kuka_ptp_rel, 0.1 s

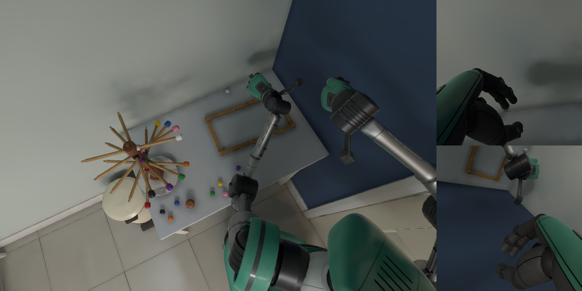R joints 149 -8 -85 58 -94 99 138, 514 84 500, 66 -63 -40, 29 71 -64, 16, tips 15 32 125, 24 62 125, 6 62 125, -10 40 66, -22 39 59. L joints 52 12 -7 92 -21 -83 63, 702 327 170, 50 2 -87, -46 -84 -29, 27, tips 15 -26 124, 24 -68 125, 6 -68 125, -10 -40 66, -21 -39 60. Torso joints 168. Base. Camera 86 304 1079, 32 11 -94, 30 -95 -1

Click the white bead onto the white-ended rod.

R: GRIP(15.8)
L: PTP_REL {A1 1.12, A2 0.18, A3 0.96, A4 -3.64, A5 -1.15, A6 -0.62, A7 1.42}
